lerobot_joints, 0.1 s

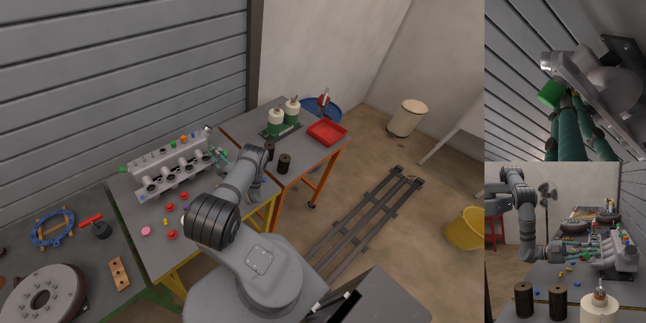R joints -16 75 99 87 -19 -122 126, 652 -199 976, 99 2 10, 10 -1 -99, 23. Torso joints 886. Base. Camera 1 122 1716, 52 -40 -76, -61 -79 0
{"j1.pos": -16.0, "j2.pos": 75.3, "j3.pos": 99.5, "j4.pos": 86.6, "j5.pos": -18.6, "j6.pos": -122.4, "j7.pos": 126.2, "grip.pos": 18, "t1.pos": 885.5, "forward.pos": 0.0, "left.pos": 0.0, "turn_left.pos": 0.0}

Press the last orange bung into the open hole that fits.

{"j1.pos": -16.2, "j2.pos": 75.5, "j3.pos": 98.8, "j4.pos": 87.3, "j5.pos": -18.7, "j6.pos": -122.5, "j7.pos": 126.2, "grip.pos": 24, "t1.pos": 885.6, "forward.pos": 0.0, "left.pos": 0.0, "turn_left.pos": 0.0}
